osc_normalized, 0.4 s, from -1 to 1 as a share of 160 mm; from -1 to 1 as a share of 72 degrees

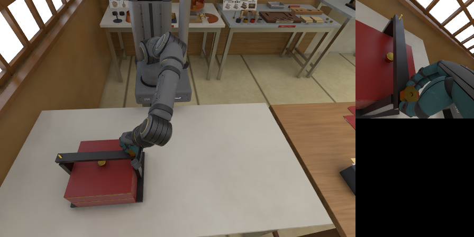R 527 -81 214, 0 0 -100, -63 -77 0, 25, tips 13 18 104, 21 55 105, 6 56 105. Base. Camera 840 23 754, -63 9 -77, 10 99 4

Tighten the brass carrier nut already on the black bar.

[0.008, 0.000, 0.002, 0.001, -0.002, 0.532, 0.07, 0.002, -0.024, 0.000, -0.005, 0.058, 0.001, 0.000, 0.049, 0.001, 0.000, 0.000, 0.000]
